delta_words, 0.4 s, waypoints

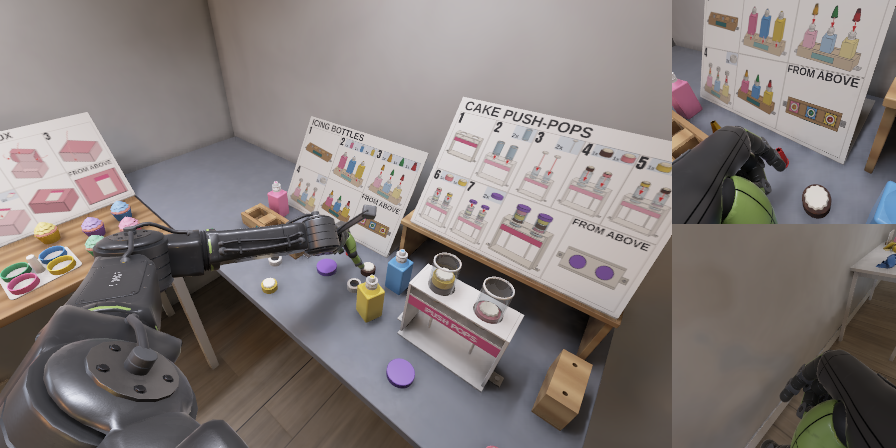R 668 365 -18, 24 80 56, 92 0 -40, 26, tips 15 18 124, 15 75 126, 6 43 74, -10 40 66, -21 39 59. L 49 550 591, 46 88 11, 22 1 -98, 39, tips 15 -10 124, 15 -84 126, 7 -43 74, -10 -40 66, -22 -39 59. Base. Head 42 38. Camera 1413, 0 61 79, 100 0 0

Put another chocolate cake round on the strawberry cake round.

R right 1t500499500i500500500m499500500l500500500 L right 27 down 34 away 15 tipleft 1 close 8t500491500i500506500m500500499r500500499l500499500 B500500500 E499500
